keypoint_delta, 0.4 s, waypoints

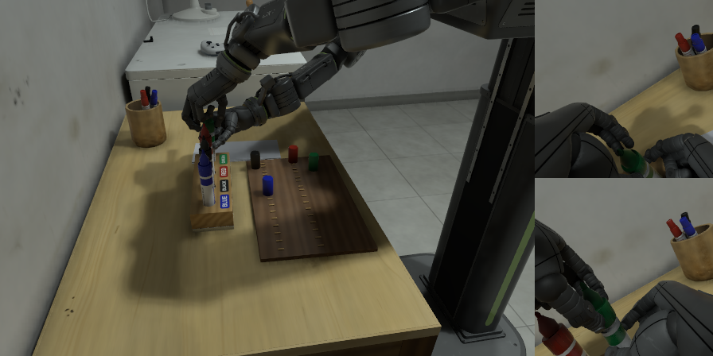R -123 366 709, -33 34 -88, -94 0 35, 8, tips 13 25 104, 13 52 105, 6 38 53, -8 36 47, -19 35 43. L -122 322 707, -4 99 14, 97 0 24, 26, tips 12 -20 104, 20 -58 105, 5 -59 105, -8 -33 55, -18 -33 49. Base. Camera 1195, -1 54 84, 100 1 0

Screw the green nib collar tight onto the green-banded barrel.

R502499500490502504505502499t500509498i501491497r500500500l500499500 L500500501493501496509501502t500497500i500505500m500503500l501500501 B501500500
